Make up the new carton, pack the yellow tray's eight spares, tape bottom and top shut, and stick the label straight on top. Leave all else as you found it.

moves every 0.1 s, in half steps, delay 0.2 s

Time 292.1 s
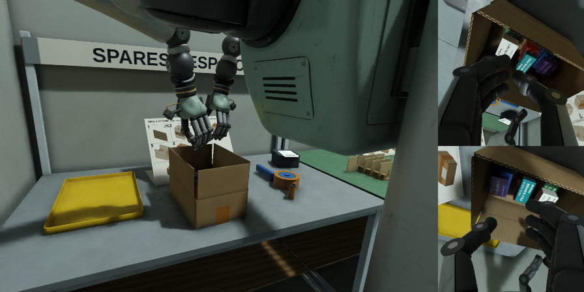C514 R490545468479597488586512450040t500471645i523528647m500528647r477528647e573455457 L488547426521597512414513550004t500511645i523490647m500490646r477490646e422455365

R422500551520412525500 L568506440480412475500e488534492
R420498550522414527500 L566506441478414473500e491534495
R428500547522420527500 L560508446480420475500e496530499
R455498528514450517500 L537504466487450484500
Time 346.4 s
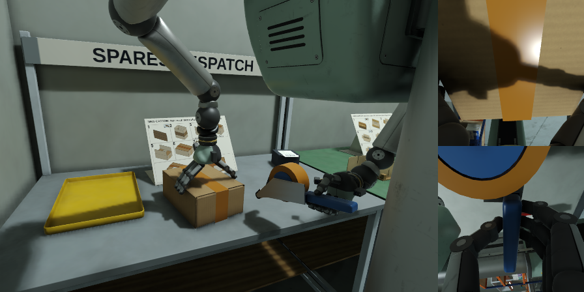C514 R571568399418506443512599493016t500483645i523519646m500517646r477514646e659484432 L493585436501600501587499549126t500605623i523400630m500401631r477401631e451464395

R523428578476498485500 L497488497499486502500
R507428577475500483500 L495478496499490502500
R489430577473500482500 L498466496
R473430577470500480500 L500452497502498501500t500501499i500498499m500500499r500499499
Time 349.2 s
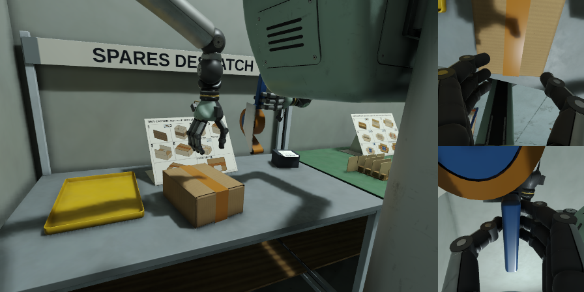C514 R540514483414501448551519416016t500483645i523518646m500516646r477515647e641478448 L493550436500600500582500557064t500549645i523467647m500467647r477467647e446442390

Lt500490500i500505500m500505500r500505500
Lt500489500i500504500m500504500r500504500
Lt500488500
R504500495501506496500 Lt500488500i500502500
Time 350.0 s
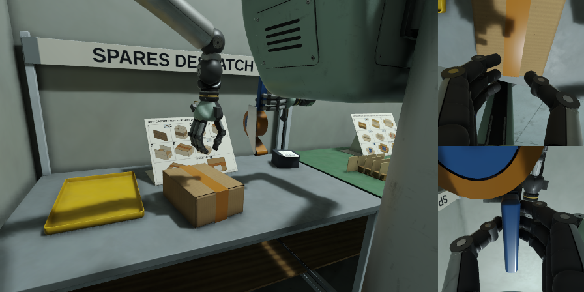C514 R544517483407512464537511408016t500483645i523517646m500516646r477515647e654475440 L493551436500600500582500557032t500529645i523478646m500479646r477479646e446442390

R542512491491560471500 Lt500487496i500506498m500506498r500506498
R539512494489560472500 Lt500498500i500499500m500499500r500499500
R538512496490560475500 Lt500499500
R539514494493562478500 Li500497501m500497501r500497501
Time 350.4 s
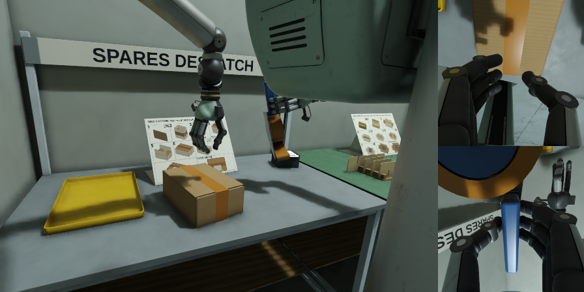C514 R554520483406534505494500400016t500482645i523517646m500516646r477515646e670462424 L493550436500600500582500557022t500521643i523481646m500481646r477481646e446442390

R541516493494564479500 Lt500501501
R542516491494564482500
R539516491498564487500
R536520494499566489500
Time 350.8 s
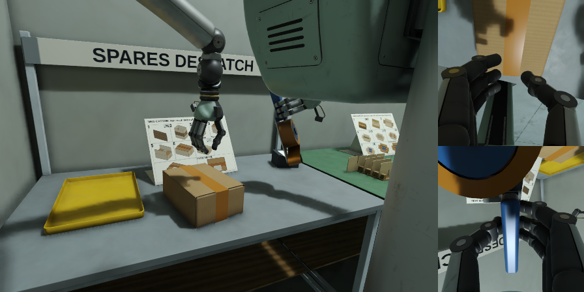C514 R563525483424548544449499414016t500482645i523517646m500516646r477515646e675453416 L493550436500600500582500557028t500524645i523478647m500478647r477478647e446442390

R532524496501568490500
R528534495502560491500
R522550495502544494500
R517566496501524496500
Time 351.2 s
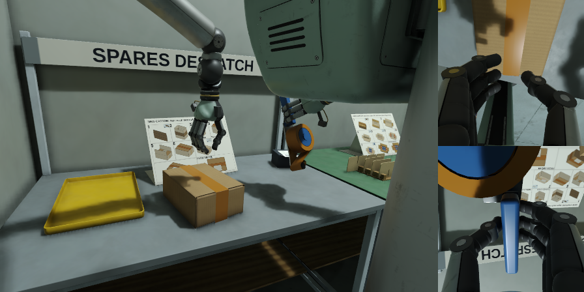C514 R572531483457552574415504448016t500482645i523517646m500516646r477515646e673458419 L493550436500600500582500557028t500524645i523478647m500478647r477478647e446442390

R511584496501510496500
R502590501500504497500
R492586512491500495500
R482574524481498492500
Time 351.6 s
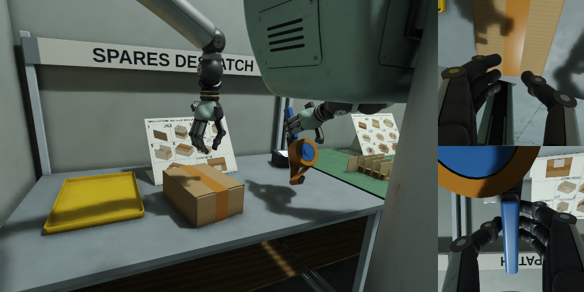C514 R574548484467553578410505458016t500482645i523517646m500516646r477515646e668473425 L493550436500600500582500557028t500524645i523478647m500478647r477478647e446442390

R478552534475500489500
R479538537474500488500
R483530538472500487500e463506540
R482536542468500485500e447512552
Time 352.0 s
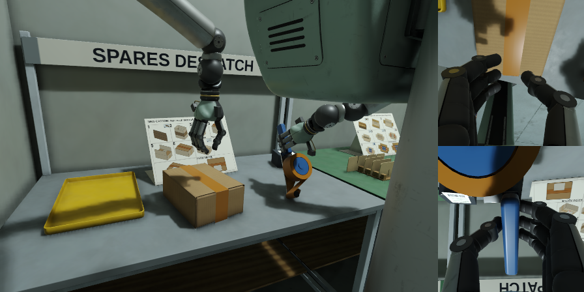C514 R570562491470566569410505457016t500482645i523517646m500516646r477515646e663477430 L493550436500600500582500557028t500524645i523478647m500478647r477478647e446442390

R480548551460500482500
R477560554454500479500
R477570551453500478500
R479570543456498478500m500485494
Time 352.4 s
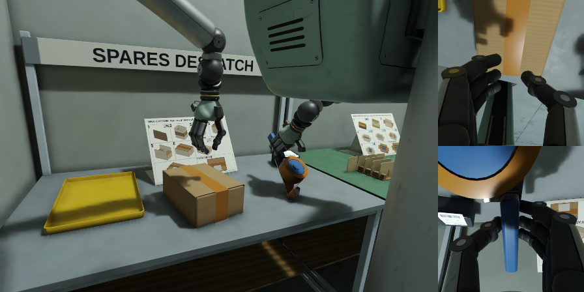C514 R566573502479586547410503456016t500482645i523517646m500516646r477515646e648483442 L493550436500600500582500557028t500524645i523478647m500478647r477478647e446442390

R485560529463498482500
R490550521469500484500t500528485i500481492 L500498494
R493544518471500485500
R492538512478500489500
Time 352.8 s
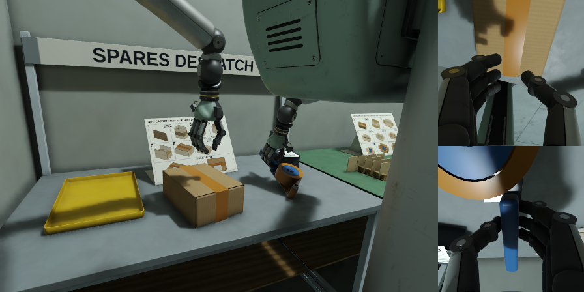C514 R563588510491598519411501455016t500482645i523517645m500516646r477515646e623490453 L493550436500600500582500557028t500524645i523478647m500478647r477478647e446442390

R495532509485500490500
R499530507487500491500
R499520504490500494500
R500508500495500496500
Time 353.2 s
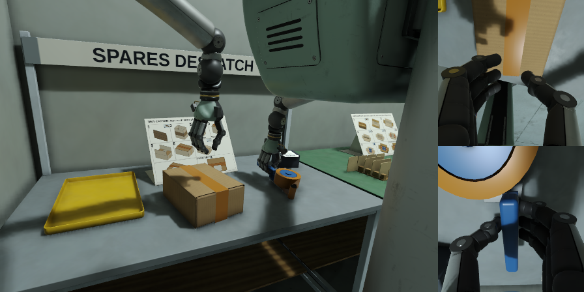C514 R562596513498600503411499454016t500482645i523516645m500516646r477515646e602492456 L493550436500600500582500557028t500524645i523478647m500478647r477478647e446442390

R500498497500500497500
hold
R501496496503500497500
R501496496
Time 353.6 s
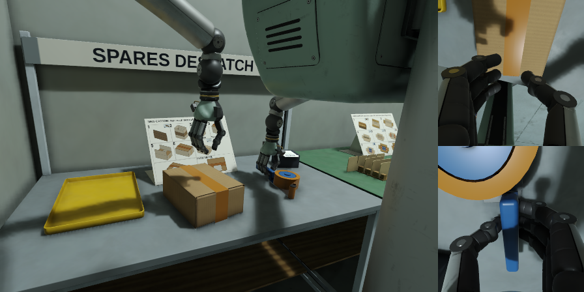C514 R561598513499600500411499455016t500482645i523516645m500516646r477515647e595492456 L493550436500600500582500557028t500524645i523478647m500478647r477478647e446442390

hold
R501496496500500500500t500521490i500487495m500489496r500492497
Rt500506498i500496499m500497499r500497499
Rt500499500i500501500m500501500r500501500
